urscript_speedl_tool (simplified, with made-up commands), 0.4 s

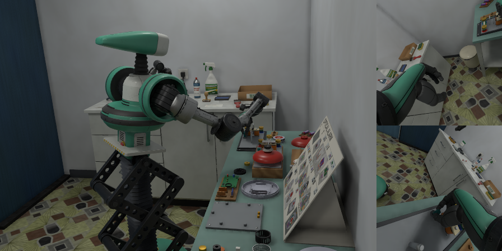R 253 605 1911, -3 100 4, -52 -5 86, 1, tips 16 36 124, 16 60 125, 7 45 63, -10 43 56, -22 42 51. L -83 456 2197, 0 100 0, -90 0 -43, 30, tips 15 -24 125, 24 -69 126, 6 -69 125, -10 -41 66, -21 -39 59. Base. Camera 648, -2 28 96, 100 7 0

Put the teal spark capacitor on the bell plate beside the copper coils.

right: speedl(in_tool([0.000, 0.000, 0.012, 0.00, 0.00, 0.00]), a=5)
right: rq_move(254)
right: set_thumb([0.000, 0.000, 0.000])
right: set_index([0.000, 0.000, 0.000])
right: set_middle([0.000, 0.000, 0.000])
right: set_ring([0.000, 0.000, 0.000])
right: set_little([0.000, 0.000, 0.000])
left: speedl(in_tool([0.000, 0.000, 0.000, 0.00, 0.00, 0.00]), a=5)
left: rq_move(175)
left: set_thumb([0.000, 0.000, 0.000])
left: set_index([0.000, 0.000, 0.000])
left: set_middle([0.000, 0.000, 0.000])
left: set_ring([0.000, 0.000, 0.000])
left: set_little([0.000, 0.000, 0.000])
set_base([0.000, 0.000, 0.000])
